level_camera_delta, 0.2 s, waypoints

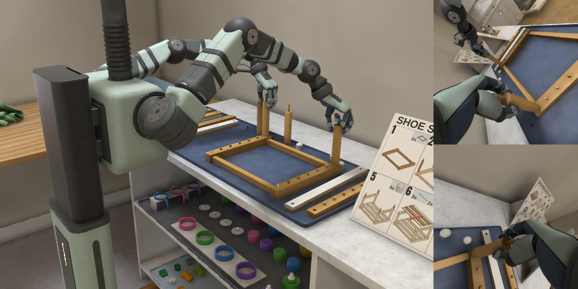R 361 476 1280, 0 100 0, 96 0 -29, 23, tips 13 22 104, 20 57 106, 5 58 105, -8 34 49. L 169 475 1542, 1 100 0, -60 0 80, 23, tips 14 -22 104, 20 -58 106, 5 -57 105, -8 -34 50. Base. Camera 634, -1 38 93, 100 2 0

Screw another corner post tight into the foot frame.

R501501500500479500503t500498500i500501500m500502500r500500500 L500501500500480500502t500502500i500500500m500499500r500500500 B500500500
